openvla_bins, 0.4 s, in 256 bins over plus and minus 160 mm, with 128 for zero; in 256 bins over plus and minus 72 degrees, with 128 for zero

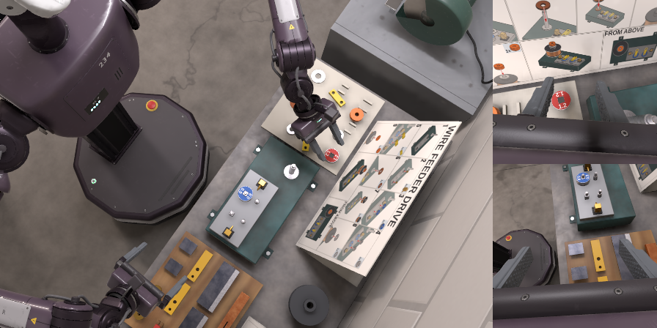R -192 229 1178, 45 -39 80, 78 61 -15, 110. L 213 -40 1315, 46 68 56, -76 63 -15, 52. Base. Camera 1401, 0 -23 -97

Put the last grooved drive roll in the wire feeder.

128 128 128 128 128 128 255 143 130 167 128 129 129 120 128 128 128
